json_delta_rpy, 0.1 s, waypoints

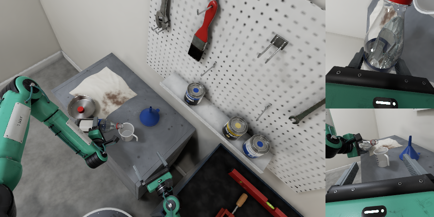R 488 136 151, 24 97 -9, 97 -24 0, 110. L 450 446 97, 54 74 -41, -10 -43 -90, 66. Camera 306 2 1090, 40 26 -88, 69 -71 11

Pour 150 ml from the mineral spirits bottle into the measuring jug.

{"right": {"position": {"x": 0.0, "y": -0.5, "z": -0.5}, "rotation": {"roll": 0.0, "pitch": -0.1, "yaw": 0.1}}, "left": {"position": {"x": 1.4, "y": -1.5, "z": -2.0}, "rotation": {"roll": 1.8, "pitch": 1.4, "yaw": 0.0}, "grip": 0.56}}
